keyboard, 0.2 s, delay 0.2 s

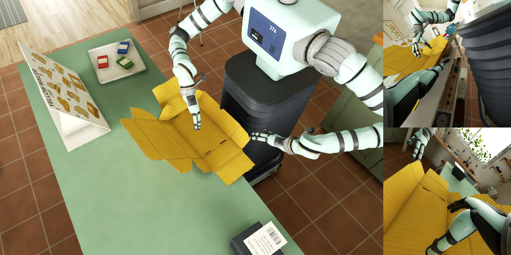R 4 878 645, 0 100 0, 25 0 -97, 81, tips 13 -10 103, 18 90 104, 3 90 106. L 312 931 551, 4 95 32, 93 8 -35, 25, tips 47 -87 63, 23 -121 81, 3 -128 86. Base. Camera 1775, -1 83 56, 100 1 0

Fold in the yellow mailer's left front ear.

R> d5 f24 s3 q1 L> thumb -1 -1 0
